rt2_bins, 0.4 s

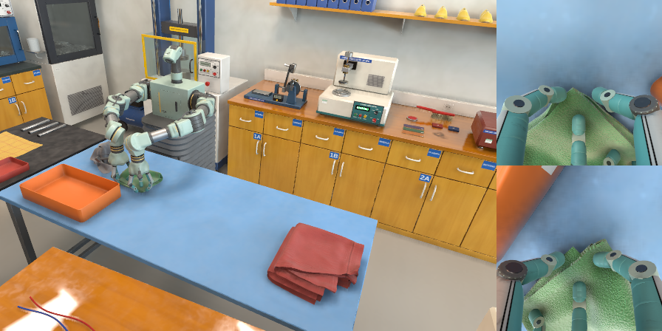R 606 83 24, 4 2 -100, -97 -23 -5, 41, tips 0 -29 147, 24 14 146, -24 14 146. L 616 218 24, 0 0 -100, 97 -25 0, 37, tips 0 26 147, 23 -13 147, -23 -14 147. Base. Camera 1618 1227 940, -79 -36 -50, -45 89 5

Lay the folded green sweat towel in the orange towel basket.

0 128 128 128 128 128 128 175 128 128 128 129 129 128 127 128 128 131 127 123 128 127 129 189 128 128 128 128 128 128 128 128 128 128 128 128
